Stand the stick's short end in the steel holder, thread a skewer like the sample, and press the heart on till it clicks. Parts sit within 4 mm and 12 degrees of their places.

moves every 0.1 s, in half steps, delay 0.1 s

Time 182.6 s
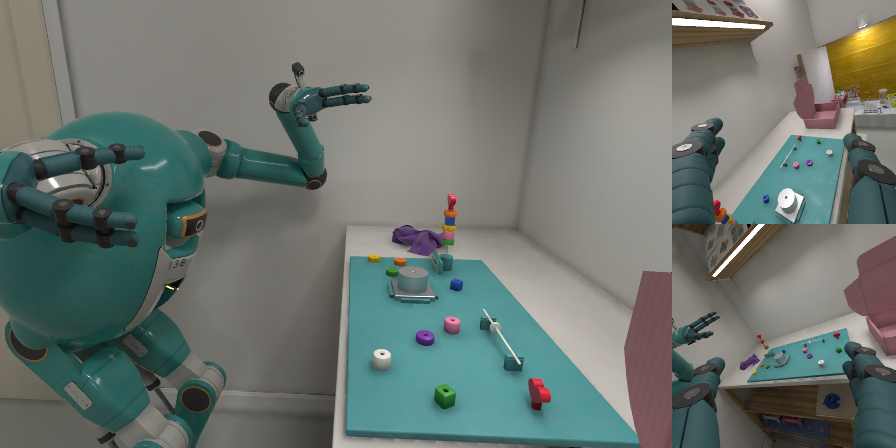C515 R443518356592506540534542416126t500425646i512574647m488574647e329556349 L498495451556511418421539452126t500575645i512426647m488426647e479543549

hold
B502498500
B506493500
B511486500
B517480500
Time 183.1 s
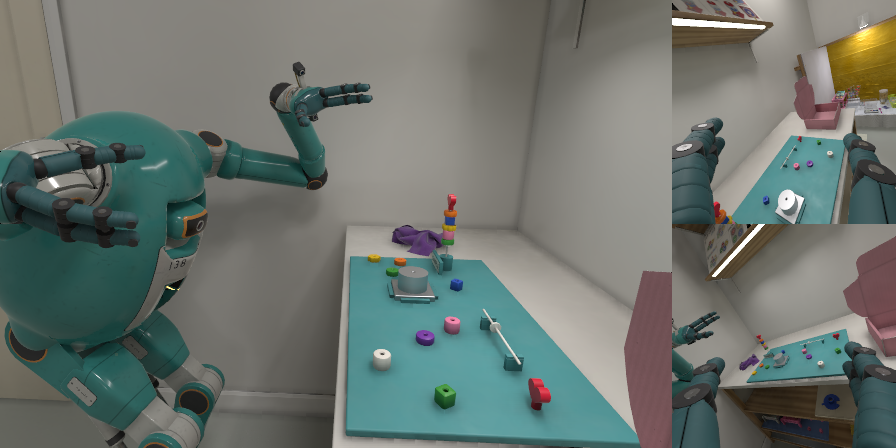C515 R444518354592506540534542415126t500425646i512574647m488574647e330556348 L499495449556510418422539452126t500575645i512426647m488426647e480543547

B522474500
B526470500
B528467500
B529466500
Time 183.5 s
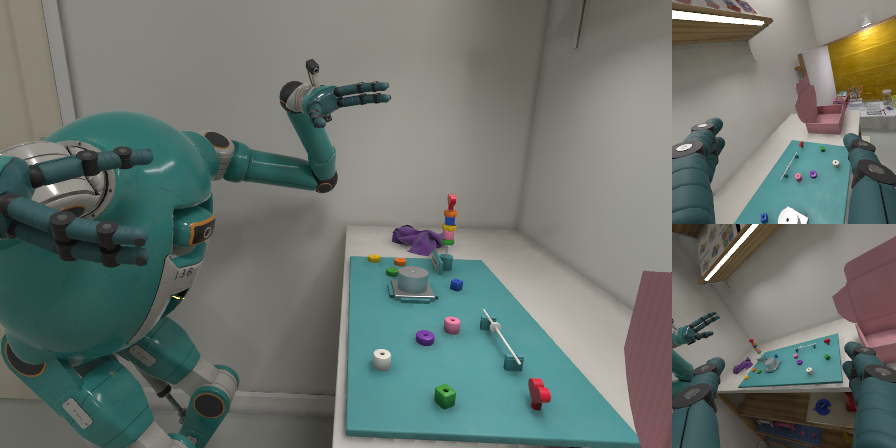C515 R452518341592507539533542415126t500425646i512574647m488574647e338556337 L508495437556511418421539452126t500575645i512426647m488426647e487543536

B529466500
B528467500
B525470500
B521475500
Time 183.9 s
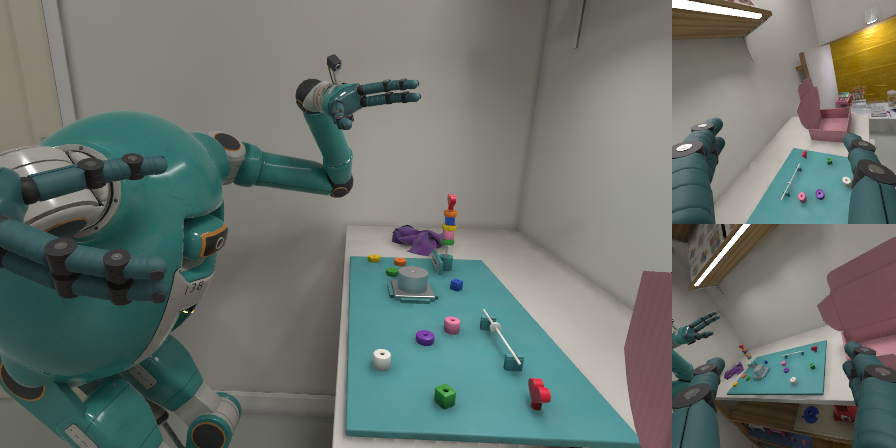C515 R464518325592507540533542416126t500425646i512574647m488574647e349556321 L519495420556511418421539452126t500575645i512426647m488426647e498543520

B517481500
B511487500
B506493500
hold
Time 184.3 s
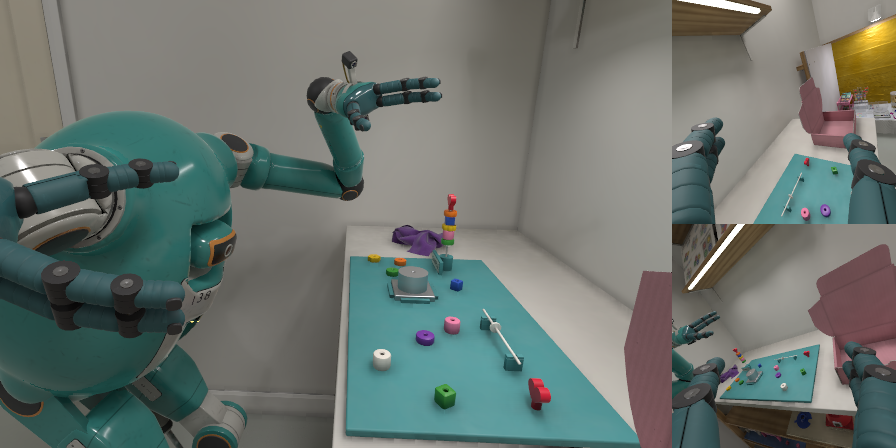C515 R470518317592507540534542416126t500425646i512574647m488574647e356556311 L525495412556511418421539452126t500575645i512426647m488426647e505543511

hold
hold
hold
hold
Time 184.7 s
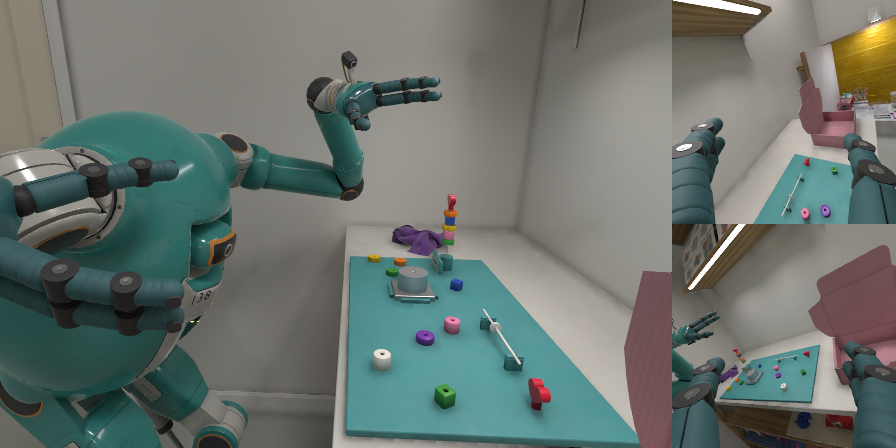C515 R469518318592506540534542416126t500425646i512574647m488574647e356556311 L525495413556511418421539452126t500575645i512426647m488426647e505543510

hold
hold
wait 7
Rt500506500i500494500m500494500 L505506498504500501500t500494500i500506500m500506500
Rt500512500i500488500m500488500 L512516491509500503500t500488500i500512500m500512500
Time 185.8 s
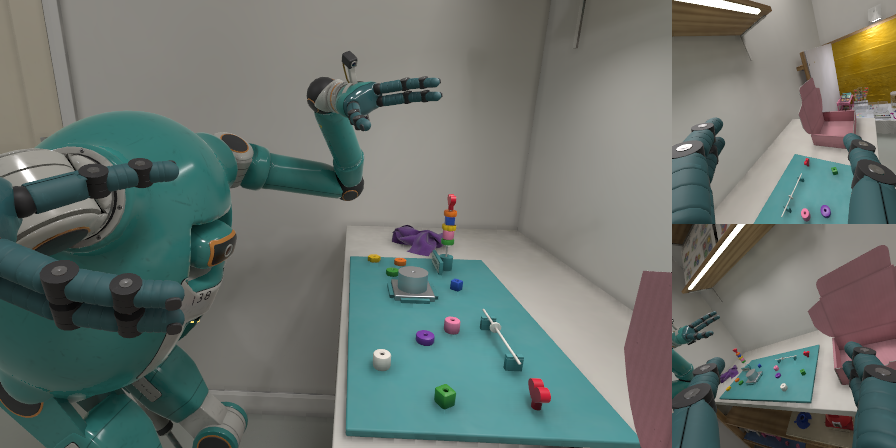C515 R469518317592506540534542416126t500425646i512573647m488573647e356556311 L525495412556511418421539452126t500575645i512426647m488426647e506543510

Rt500511500i500489500m500489500 L521532484517500506500t500488500i500512500m500512500
Rt500509499i500490499m500490499 L529544478524500509500t500490500i500511500m500511500
Rt500507500i500489500m500489500 L537554475529500508500t500493500i500511500m500511500
Rt500506500i500489500m500489500 L538558471533500510500t500495500i500511500m500511500
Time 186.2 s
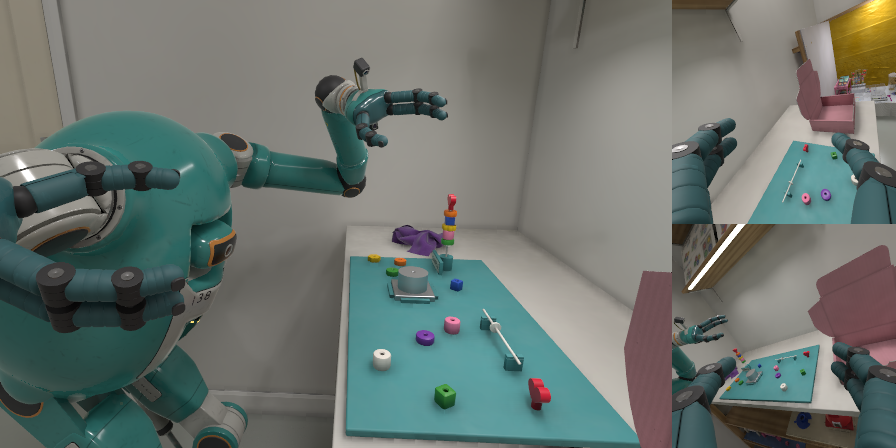C515 R469518317592506540534542416103t500439646i512559647m488559647e356556311 L530503409555525420419541458102t500561646i512441647m488441647e507540509

Rt500506500i500488500m500488500 L541562470534498512500t500495500i500511500m500511500
Rt500507500i500489500m500489500 L540560472534498512500t500494499i500511497m500511497
Rt500507500i500489500m500489500 L540562472535500510500t500492499i500511493m500511493
Rt500508500i500488500m500488500 L541562470533500510500t500492499i500513487m500513487
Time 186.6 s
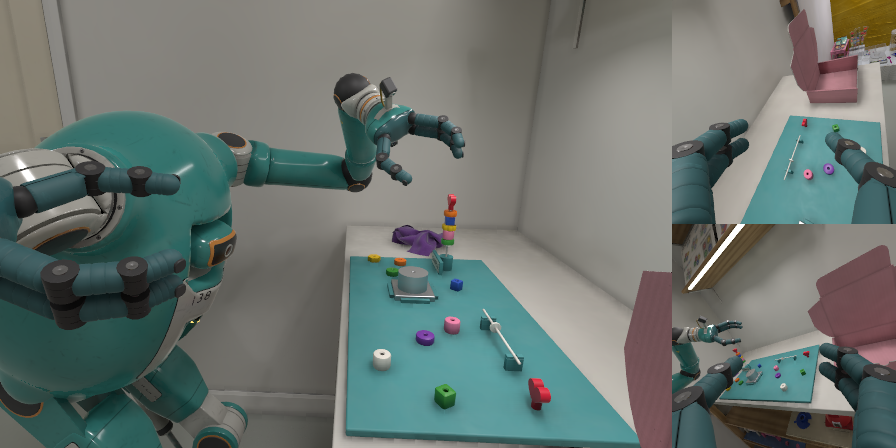C515 R469518317592506540533542416081t500447646i512545647m488545647e356556311 L539517403552549430416544468081t500553646i512456645m488456645e510535503

Rt500509500i500488500m500488500 L541562470532498511500t500491498i500512487m500512487
Rt500509500i500488500m500488500 L538562471534498512500t500491495i500511491m500511491
Rt500509500i500495500m500495500 L538562471535500510500t500491491i500510496m500510496
Rt500509500i500495500m500495500 L538564471533500510500t500489487i500502498m500502498
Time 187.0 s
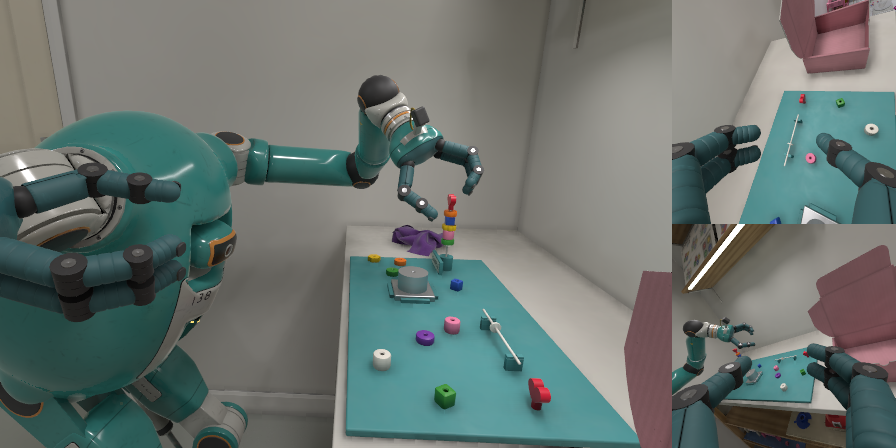C515 R469518317592507540533542416057t500457646i512532647m488532647e356556311 L547531397548569445413544479054t500542642i512471632m488471632e514531493

Rt500512500 L538564471533498510500t500489489i500504499m500504499e511490438
Rt500503499i500496499m500496499 L538566471535498510500t500491494e509490433
Rt500511497i500490497m500490497 L537566473535500510500t500493498e506490430
Rt500503500i500498500m500498500 L537566473532500511500t500498501i500501500m500501500
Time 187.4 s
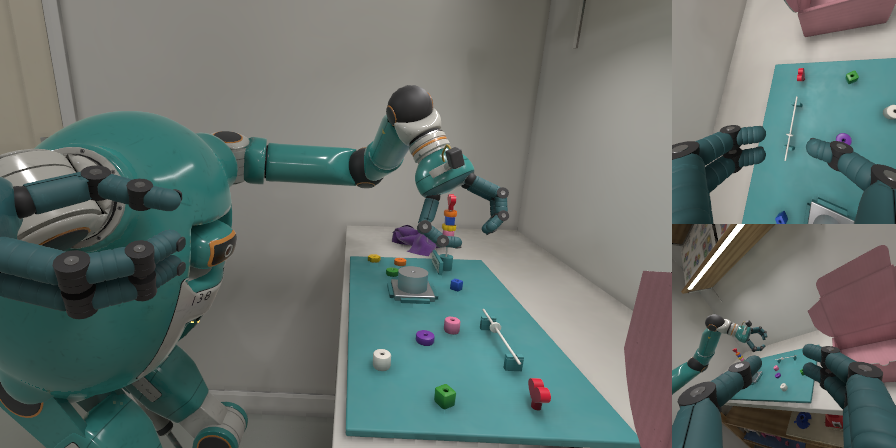C515 R469518317592507540533542416044t500467645i512528646m488528646e356556311 L555546391542584464409541489037t500529630i512475630m488475630e516528480

Rt500510498i500495499m500495499 L534568476532498511500t500502502i500504499m500504499
Rt500500501i500505501m500505501 L531570477533498510500t500498499i500501500m500501500
L528566480531500509500
L522560485527500508500i500499501m500498501
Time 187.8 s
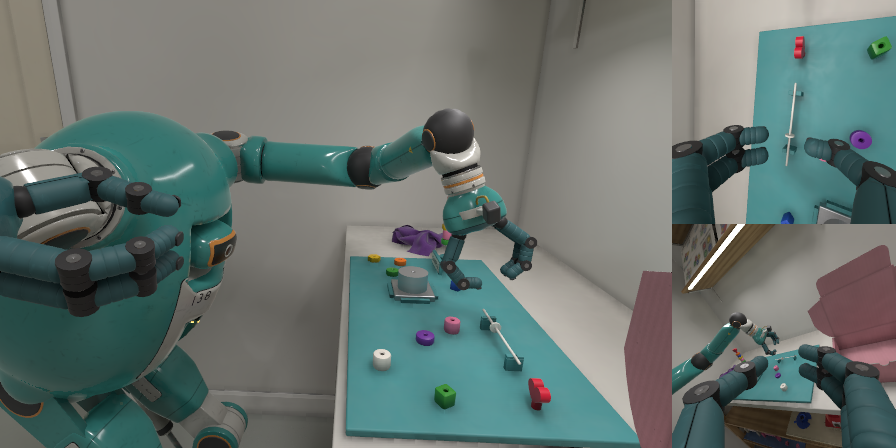C515 R469518317592507540533542416034t500473645i512525646m488525646e356556311 L562561386534593487406534498033t500528630i512477630m488477630e516526464

L513544492520500505500
L508528496512500502500t500499500i500499500m500499500
L504512499
hold
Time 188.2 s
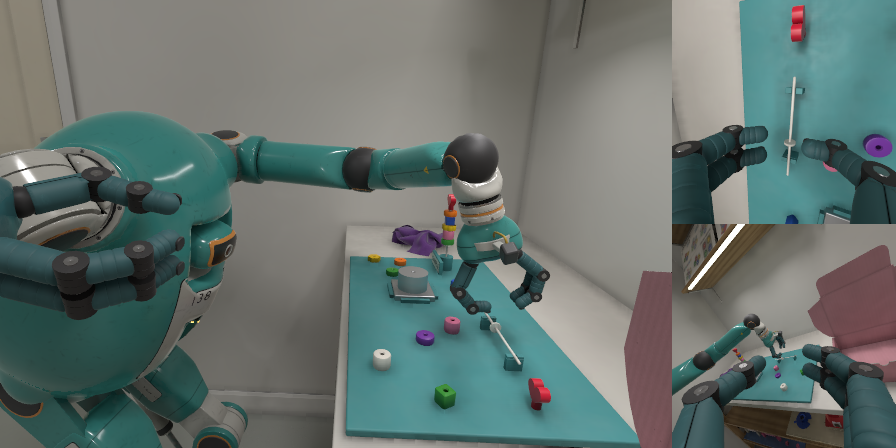C515 R469518317592507540533542416039t500471645i512528646m488528646e356556311 L565569385531595499405531503032t500525629i512476631m488476631e514526452

L500500500500498500500
hold
hold
L502512501t500496500i500504500m500504500
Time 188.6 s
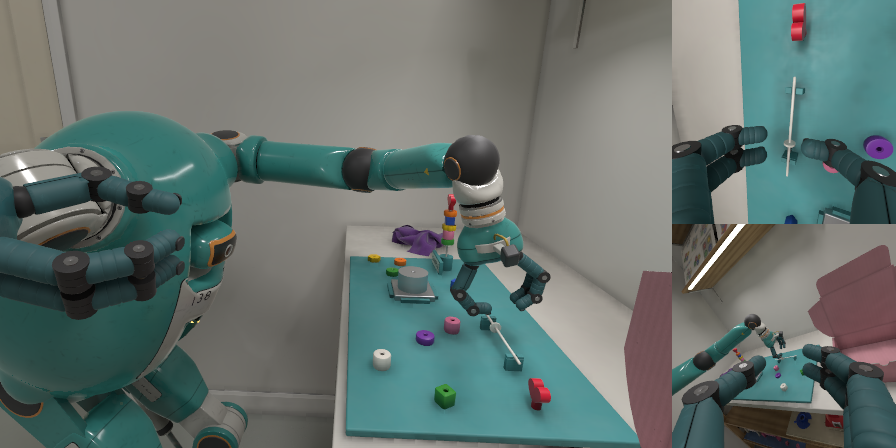C515 R469518317592506540534542416039t500471645i512528646m488528646e356556311 L565569385531595499405531502032t500525629i512476630m488476630e514526452

L504528501t500495500i500505500m500505500
L506542502i500505500m500505500
L508548503t500497500i500505500m500505500
L506546502t500498500i500504500m500504500
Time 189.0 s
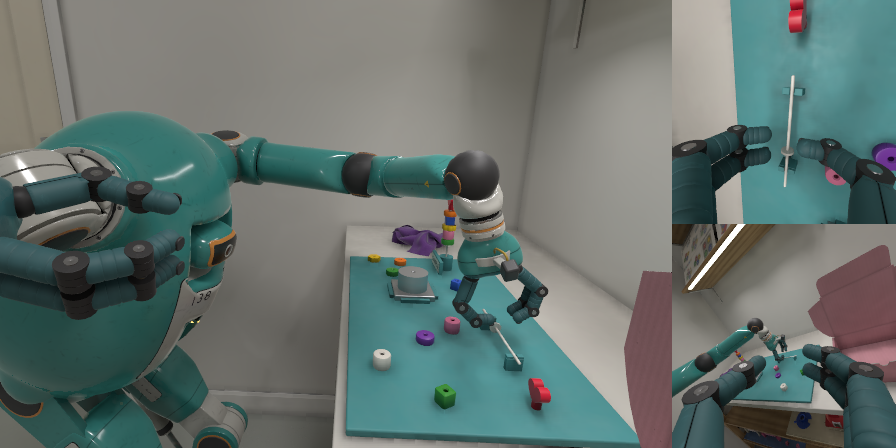C515 R469518317592506540534542416039t500471645i512528646m488528646e356556311 L566576385531595499405531502023t500521629i512481630m488481630e514528452

L504538501t500498500i500505500m500505500
L503522499t500497500i500505500m500505500
Lt500496500i500505500m500505500
L500502500t500496500i500505500m500505500
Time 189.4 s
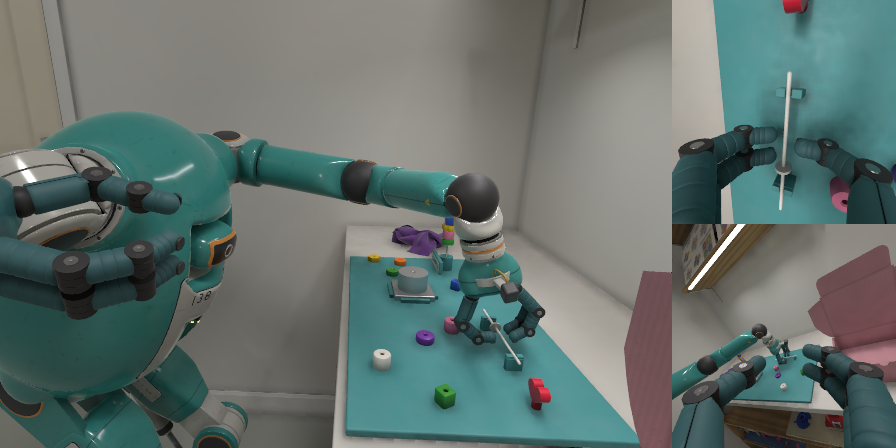C515 R469518317592506540534542416039t500471645i512528646m488528646e356556311 L566582385531595499405531502014t500518629i512486630m488486630e513532452

Lt500496500i500505500m500505500
Lt500496500i500505500m500505500
Lt500496500i500505500m500505500
Lt500496500i500505500m500505500
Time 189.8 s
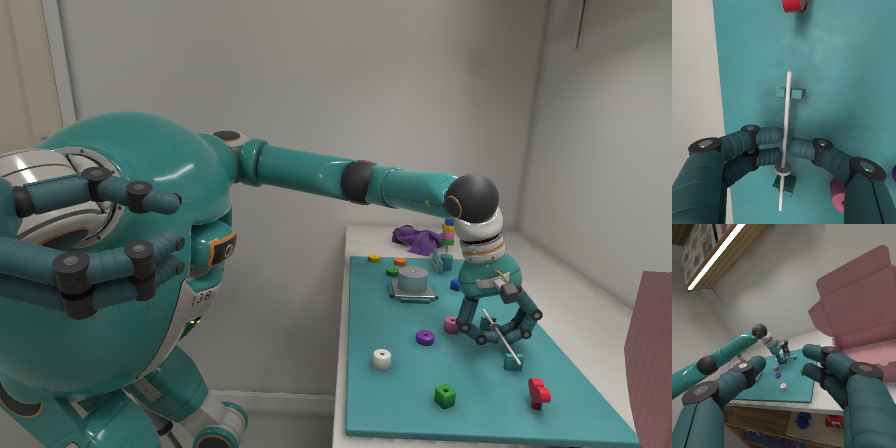C515 R469518317592506540534542416039t500471645i512528646m488528646e356556311 L566583385531595499405531502004t500513630i512492631m488492631e513532452

Lt500495500
L500498500t500500499i500501499m500501499
L500488500t500498498i500502498m500502498
L500476500t500496496i500504497m500504497
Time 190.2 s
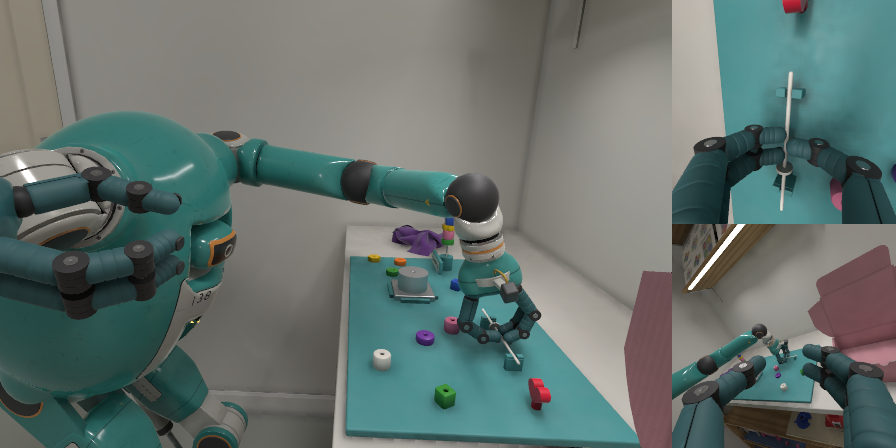C515 R469518317592506540534542416039t500471645i512528646m488528646e356556311 L566582385531595499405531502000t500511630i512494631m488494631e513532452

L499464502494500500500t500495497i500504498m500504498
L499460504487500500500t500496498i500504499m500504499e507496528
L495456513477498500500t500496499i500503499m500503499e510508555
L490456522468498499500i500503499m500503499
